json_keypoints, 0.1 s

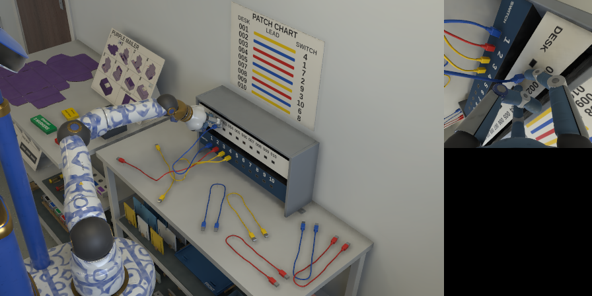R 655 362 196, 76 9 -65, 64 10 76, 31, tips 0 28 102, 18 11 147, -18 11 147. Base. Camera -183 -1025 1291, 43 68 -59, 85 -53 0
{"arm": {"points": [563.7, 351.7, 273.6, 638.3, 359.6, 176.6, 671.0, 364.9, 215.5], "thumb": [0.0, 28.4, 102.2], "index": [18.3, 10.6, 147.2], "middle": [-18.1, 10.9, 146.9]}, "base": [0.0, 0.0, 0.000]}

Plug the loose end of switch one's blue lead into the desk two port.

{"arm": {"points": [542.6, 349.5, 296.8, 616.8, 357.3, 199.3, 650.3, 362.7, 239.3], "thumb": [0.0, 28.2, 101.6], "index": [17.8, 13.2, 148.4], "middle": [-18.2, 13.3, 147.5]}, "base": [0.1, 0.0, 0.000]}
